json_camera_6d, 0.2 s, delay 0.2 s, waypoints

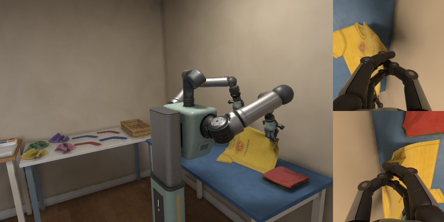R 727 185 1474, 36 86 37, -80 49 -35, 0, tips 0 0 141, 23 -4 141, 0 15 149, -23 -3 142. L 592 40 1725, 35 86 37, 80 -48 36, 0, tips 0 -2 140, 23 5 141, 0 -16 149, -23 5 141. Base. Camera 1559, -5 -98 -21
{"right": {"position": [0.727, 0.185, 1.474], "rotation": [0.483, 0.167, -0.860, -0.798, 0.488, -0.354], "gripper": 0.000, "thumb": [0.000, 0.000, 0.141], "index": [0.023, -0.004, 0.141], "middle": [0.000, 0.015, 0.149], "ring": [-0.023, -0.003, 0.142]}, "left": {"position": [0.592, 0.040, 1.725], "rotation": [-0.491, -0.167, 0.855, 0.797, -0.482, 0.364], "gripper": 0.000, "thumb": [0.000, -0.002, 0.140], "index": [0.023, 0.005, 0.141], "middle": [0.000, -0.016, 0.149], "ring": [-0.023, 0.005, 0.141]}, "base": [0.000, 0.000, 0.000]}

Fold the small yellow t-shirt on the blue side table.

{"right": {"position": [0.733, 0.127, 1.470], "rotation": [0.484, 0.167, -0.859, -0.759, 0.569, -0.317], "gripper": 0.000, "thumb": [0.000, 0.013, 0.133], "index": [0.023, -0.004, 0.141], "middle": [0.000, -0.005, 0.141], "ring": [-0.023, -0.003, 0.142]}, "left": {"position": [0.589, -0.015, 1.717], "rotation": [-0.491, -0.168, 0.854, 0.775, -0.532, 0.341], "gripper": 0.001, "thumb": [0.000, -0.014, 0.133], "index": [0.023, 0.005, 0.141], "middle": [0.000, 0.005, 0.141], "ring": [-0.023, 0.004, 0.141]}, "base": [0.000, 0.000, 0.000]}
